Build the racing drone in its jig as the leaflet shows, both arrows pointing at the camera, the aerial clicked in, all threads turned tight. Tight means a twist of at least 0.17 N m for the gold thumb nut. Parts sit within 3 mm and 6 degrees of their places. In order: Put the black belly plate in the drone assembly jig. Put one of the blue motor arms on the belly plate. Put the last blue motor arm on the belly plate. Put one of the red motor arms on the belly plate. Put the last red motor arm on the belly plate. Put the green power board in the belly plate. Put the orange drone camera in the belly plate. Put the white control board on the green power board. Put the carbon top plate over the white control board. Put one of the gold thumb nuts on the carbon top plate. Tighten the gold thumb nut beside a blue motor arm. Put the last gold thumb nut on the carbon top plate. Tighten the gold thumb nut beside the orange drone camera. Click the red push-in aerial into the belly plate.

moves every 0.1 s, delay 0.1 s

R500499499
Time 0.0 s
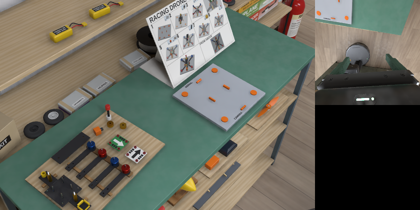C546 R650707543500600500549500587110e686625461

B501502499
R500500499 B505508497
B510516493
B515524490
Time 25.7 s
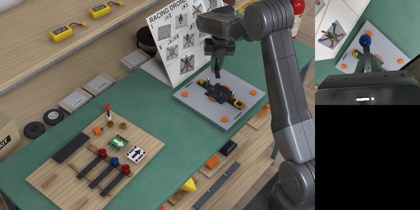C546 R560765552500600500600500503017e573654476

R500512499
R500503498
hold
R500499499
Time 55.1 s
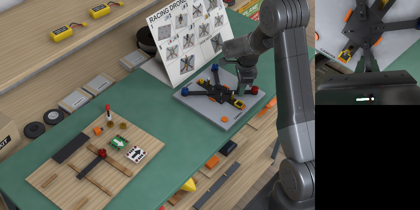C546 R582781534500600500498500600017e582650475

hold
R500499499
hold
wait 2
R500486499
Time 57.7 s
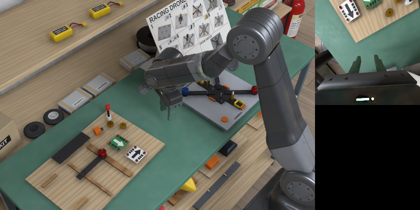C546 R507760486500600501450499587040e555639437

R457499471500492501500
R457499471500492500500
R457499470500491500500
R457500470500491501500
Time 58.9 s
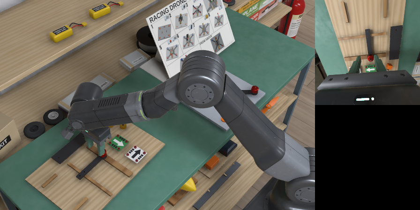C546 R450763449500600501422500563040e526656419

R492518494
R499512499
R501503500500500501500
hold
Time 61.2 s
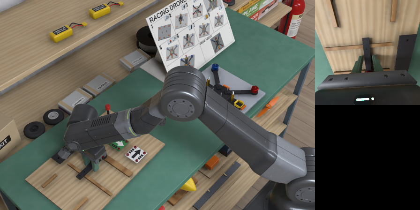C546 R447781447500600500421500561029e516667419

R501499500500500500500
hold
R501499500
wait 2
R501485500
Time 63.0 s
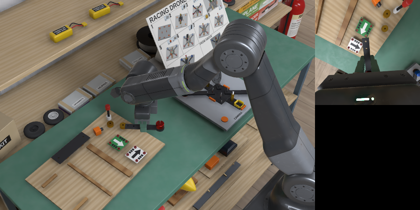C546 R493760473500600500510500600017e547641429

R554499531500532499500
R554499531500532499500
R554499531500531499500
R554499531500531499500
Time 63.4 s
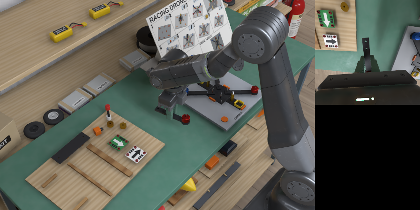C546 R516760487500600500555500584017e558637435

R554499531501531500500
R554499530501531500500
R554500530500531499500
R553502531500531499500
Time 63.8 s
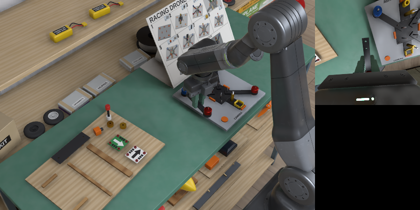C546 R540760500500600500587500549017e568635442

R551504530500529499500
R543510525501525499500
R533517519501519499500
R518521510500511500500
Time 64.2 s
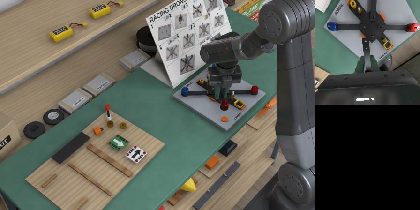C546 R560764512500600500599500510017e575636450

R506521504500504500500
R501513500
hold
hold
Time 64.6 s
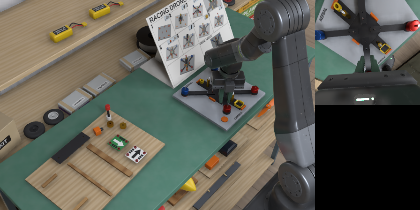C546 R563771514501600499600499504017e575640457

hold
hold
R499499499
R499499498
hold
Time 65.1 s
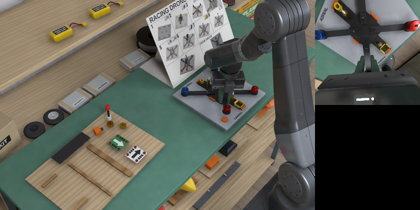C546 R563771514501600500600499504017e575640457

hold
hold
R500501499
R499503498
R499504498
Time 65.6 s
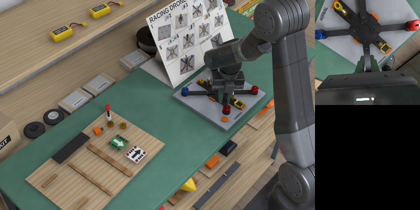C546 R563771513501600500600499504017e574640457

R500504498
R501504499
R501504499
R500504499
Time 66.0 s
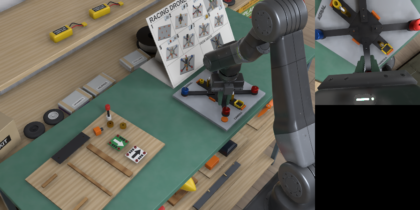C546 R562773513501600500600499504017e574641458

R500504499
R500504499
R500504499
R500504498
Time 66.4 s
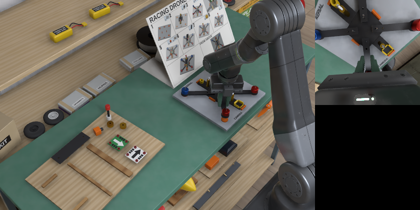C546 R562776513501600500600499504017e573642460

R501504498
R501504499
R500505499
R500504499
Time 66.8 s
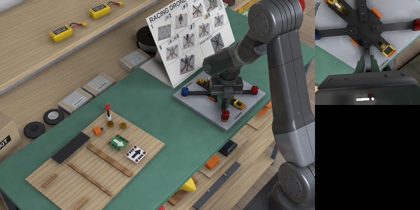C546 R562778513501600500600499504017e572643461

R500504499
R501504499
R501504499
R500503499
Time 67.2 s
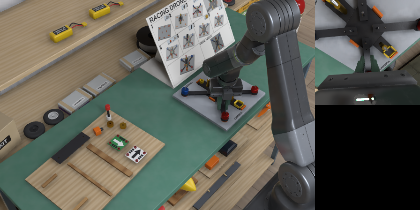C546 R562780513501600500600499504017e571644462

hold
hold
R500500499500501501510
hold
hold
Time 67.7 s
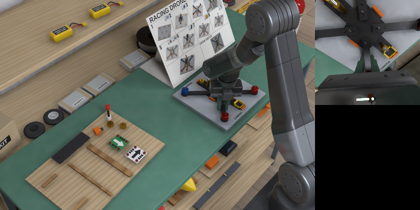C546 R562781513500600500600500503017e571645463

hold
hold
hold
R501486499
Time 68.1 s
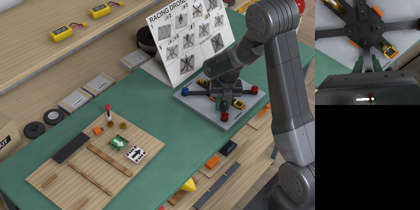C546 R562781513500600499600500503027e571645463

R500472498501500500503
R497460497501499500500
R491457495500497500510
R476467488500493500500
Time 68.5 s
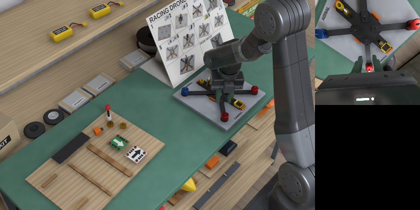C546 R561768513500600500600500504039e574639456

R460481481500490500509
R452491478500488500500
R451496477499487500510
R452499477499487500500
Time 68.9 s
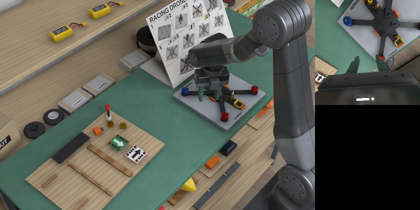C546 R544760505500600500598500519058e572635446

R452499477500487500506
R452499477500487501500
R452500477500487501500
R452500477500487501500
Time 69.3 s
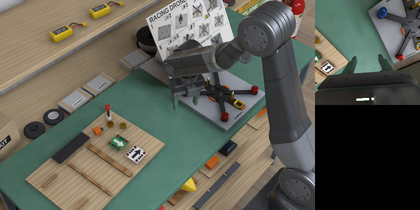C546 R523760496500600500592500538065e562637441

R452499477500487500500
R452499477500487500500
R452500478500487501500
R452500478500487501500
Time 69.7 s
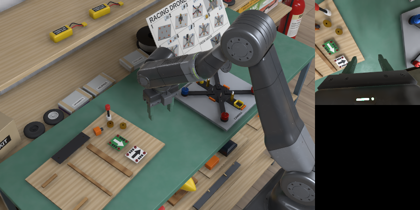C546 R501760486501600501583499556065e552640437

R452500478499487501500
R453501477499487500500
R454504478500487501500
R459511481500488501500
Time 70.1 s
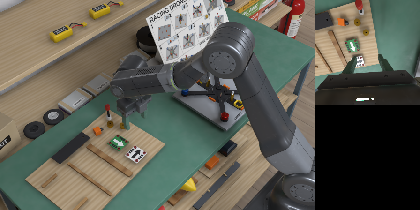C546 R480761477501600500570499571065e541646433

R467517484500490501500
R481520491500494501500
R493520496
R500512500
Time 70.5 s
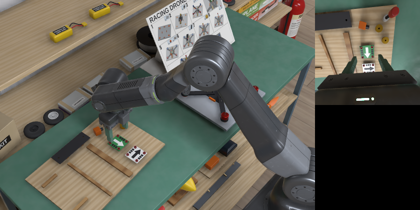C546 R468769471500600500561500579065e531654431

R501503500500500500500
hold
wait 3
R502499501
R503499501
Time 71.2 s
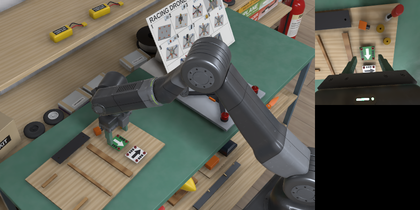C546 R467771471500600500561500579065e529655431

hold
hold
hold
R501510499
R501521499
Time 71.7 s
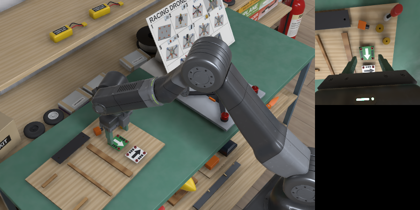C546 R468771471500600500561500579065e530655432

R500523499
R501518499
R502511499
hold
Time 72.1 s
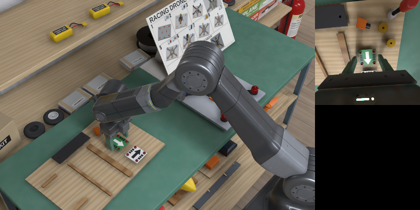C546 R468780471500600500561500579065e526660433

hold
R501499500500500501460
R501499500500500501460
R501499501500500500460
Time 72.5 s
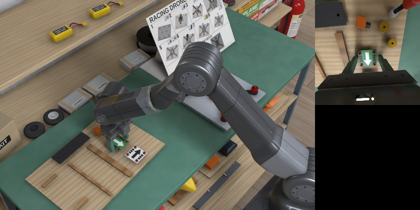C546 R468781471500600500561500579065e525660433

hold
R501499500500500500460
R501499500500500500490
R501499500500500500490
R501499500500500500490
hold
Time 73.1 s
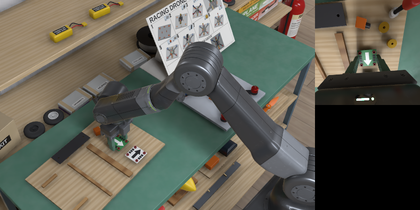C546 R468781471500600500561500579053e525660433

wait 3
R501487500
R502473500
R508462504
R516460509500501500500
R527467517
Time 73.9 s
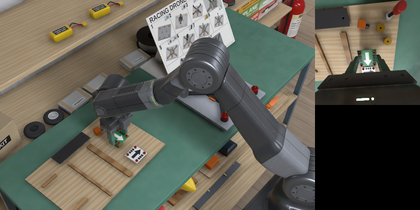C546 R469771472500600500561500579053e530655432

R536477524500501500500
R542487528500501500500
R544494529500501500500
R544498529500501500500
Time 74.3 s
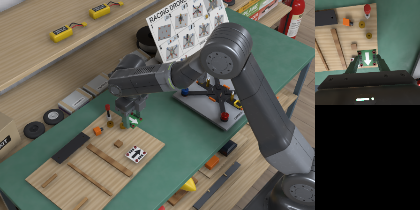C546 R483761481499600500562500578053e542646435

R544499529500501500500
R544499529500501499500
R544499529500501499500
R544500528500501500500
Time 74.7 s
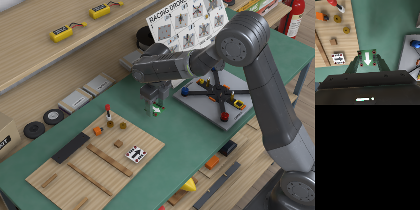C546 R502760494499600500563501577053e551643441

R544499528501502500500
R544499528
R543499529
R544500529500501499500
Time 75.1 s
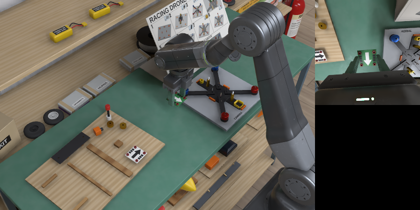C546 R521760506499600500565500576053e559641447

R544500528
R543500528500501500500
R543499528
R544501528501501500500
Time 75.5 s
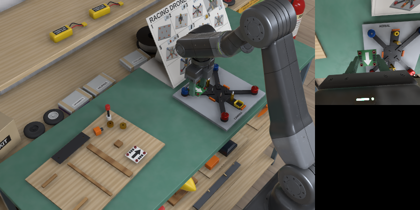C546 R540760519499600500566501575053e567641454

R542504527501502499500
R536510524
R529516519
R517520510
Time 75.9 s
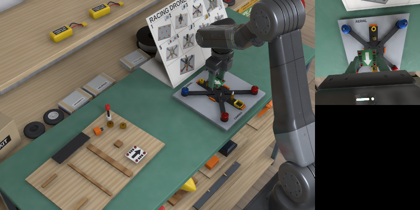C546 R558763530500600500567500574053e574643462

R506519502
R501512499
hold
hold
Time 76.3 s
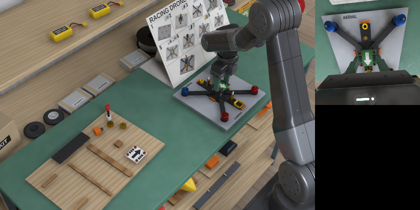C546 R562771533500600500567500574053e574647468

hold
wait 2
R499499498
R499499497
R499499498
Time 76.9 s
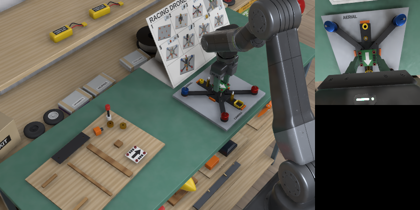C546 R562771533500600500567500574053e574647468

hold
hold
hold
R501502499
R501504499500501500500
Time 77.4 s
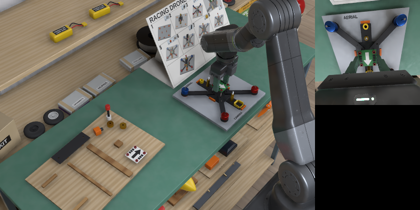C546 R562771533500600500567500574053e574647468

R501505499
R501504499
R500504499
R500504499
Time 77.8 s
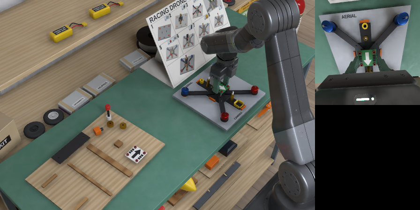C546 R562773533500600500568500573053e573648469

R500505499
R500505499
R500504499
R500504499
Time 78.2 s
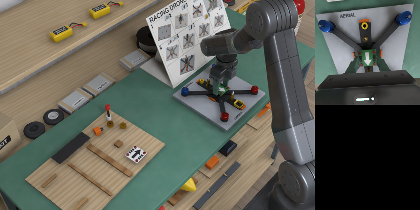C546 R562775533500600500568500573053e573649470

R500504499
R500505499
R500505499
R500504499
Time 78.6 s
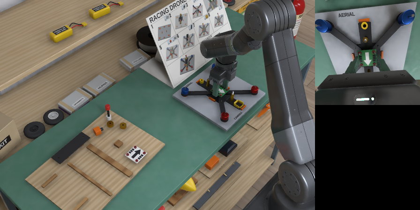C546 R562778533500600500568500573053e572650471

hold
hold
R501500498500500500510
hold
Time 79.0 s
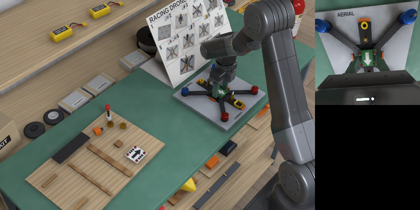C546 R562779533500600500568500573053e572651472

hold
R500500499
hold
hold
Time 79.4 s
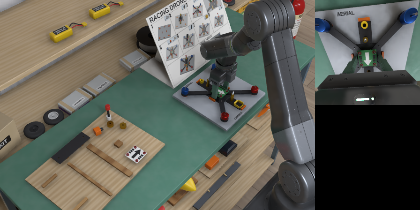C546 R562779533500600500568500573063e572651472

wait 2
R500485499
R499471498500500500497
R492461495501501500500
R482460491500502500500
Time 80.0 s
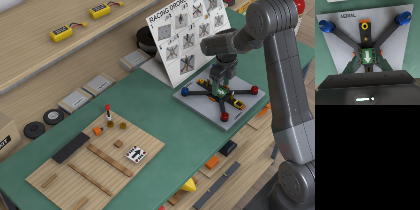C546 R562773533500600500568500573063e573648469

R468471485500504500500
R455485480500506500489
R449494477500506500500
R449498477500506501495
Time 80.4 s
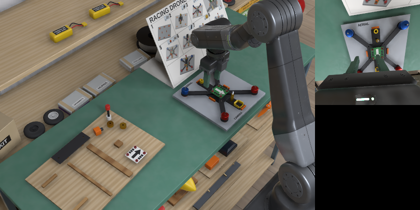C546 R549761528500600501572500569049e570643459

R450499477499507501500
R450499477499507500496
R449500477500506500500
R449499477500506501500
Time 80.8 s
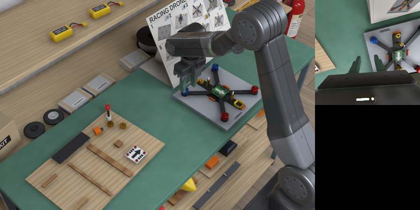C546 R526760518500600500579500562040e560644454

R450499477500506501500
R450500477500506501500
R449500477500507501500
R449499477500507500500
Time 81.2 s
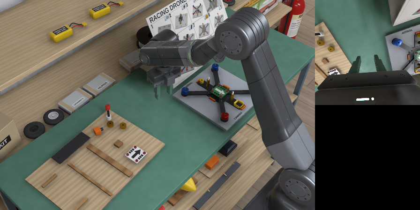C546 R504760509500600501584500554040e550647449

R449499478500506500500
R450500478500506501500
R450499477500506501500
R450499477500506501500
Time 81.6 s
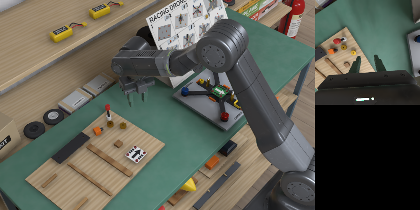C546 R481760499500600501589499545040e538653445

R450501478500507500500
R451504478499507500500
R456509480499506501500
R464514484500504501500
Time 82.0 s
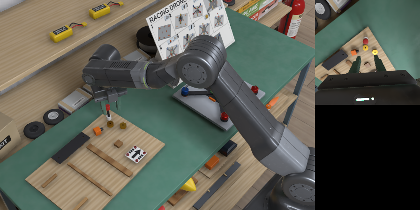C546 R459761490501600500593499536040e526663440

R478518490500503501500
R491520495
R499513499
hold
